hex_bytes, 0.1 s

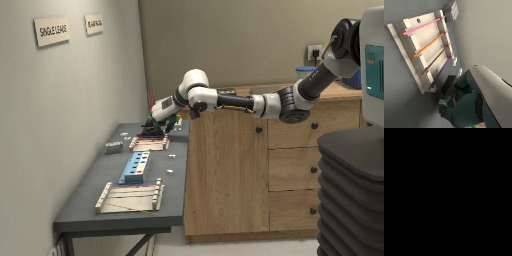R -121 394 1360, -8 81 58, -99 0 -14, 0, tips 15 37 124, 16 57 125, 7 44 68, -10 40 60, -21 40 54. Base. Camera 1267, -2 28 96, 100 7 0

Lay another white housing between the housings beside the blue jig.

8918287067C879D7A2FF9800800800800800800800800800800800800800800800800800800
